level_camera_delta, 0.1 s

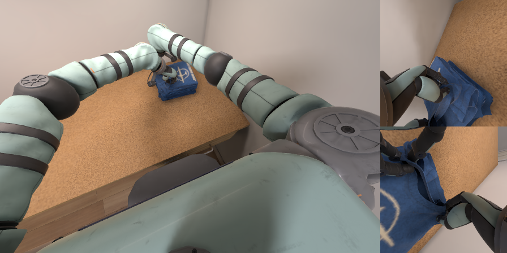R -138 489 574, 24 79 57, -83 47 -30, 0, tips 14 36 102, 18 48 105, 4 47 104. L -90 484 464, -23 94 24, -93 -14 -33, 0, tips 14 -40 100, 19 -48 104, 3 -47 102. Base. Camera 1393, 3 91 42, 100 -3 0

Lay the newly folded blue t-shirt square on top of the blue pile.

R499500499t503523487i499482491m500492496 L500499500t503475484i497520490m501506497 B500500500
